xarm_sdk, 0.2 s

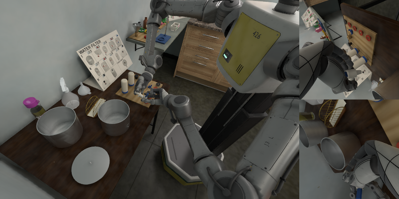R 543 -51 186, 29 95 9, 39 -3 -92, 0, tips 17 40 134, 18 61 135, 7 48 68, -11 47 60. L 496 -19 171, 88 -31 -34, 41 88 23, 37, tips 14 -24 134, 26 -77 135, 7 -78 135, -11 -43 71. Base. Camera 572 485 710, -13 -67 -73, -99 10 9
right.set_servo_cartesian([542.9, -51.5, 185.6, -84.2, -22.5, -19.1])
right.set_gripper_position(0)
right.move_thumb(16.8, 39.5, 133.8)
right.move_index(17.5, 61.4, 135.0)
right.move_middle(7.2, 48.4, 68.0)
right.move_ring(-11.1, 46.5, 60.0)
left.set_servo_cartesian([495.8, -19.1, 170.5, 146.0, 65.4, 123.8])
left.set_gripper_position(306)
left.move_thumb(14.2, -23.9, 134.4)
left.move_index(26.0, -77.2, 135.1)
left.move_middle(6.5, -77.7, 135.1)
left.move_ring(-10.8, -43.4, 71.3)
base.move(0.0, 0.0, 0.0)

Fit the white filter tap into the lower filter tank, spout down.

right.set_servo_cartesian([542.9, -51.3, 185.7, -84.2, -22.5, -19.1])
right.move_thumb(17.7, 61.4, 124.9)
right.move_index(21.4, 40.9, 126.8)
right.move_middle(7.1, 48.4, 67.9)
right.move_ring(-11.1, 45.7, 60.7)
left.set_servo_cartesian([495.8, -19.2, 170.6, 146.0, 65.4, 123.8])
left.set_gripper_position(231)
left.move_thumb(15.2, -29.9, 134.4)
left.move_index(26.0, -73.3, 135.0)
left.move_middle(6.6, -73.8, 135.0)
left.move_ring(-10.8, -43.4, 70.9)
